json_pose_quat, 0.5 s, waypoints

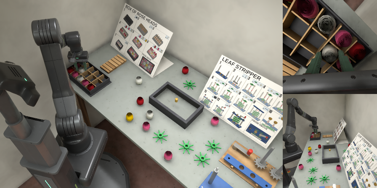R 483 135 52, 0 0 -100, -26 97 0, 41. Base. Camera -513 -497 1151, 62 16 -77, 25 -97 0
{"arm": {"position": [0.483, 0.135, 0.052], "rotation": [0.000, -0.131, 0.991, -0.002], "gripper": 0.041}, "base": [0.000, 0.000, 0.000]}

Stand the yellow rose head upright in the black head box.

{"arm": {"position": [0.483, 0.135, 0.060], "gripper": 0.054}}
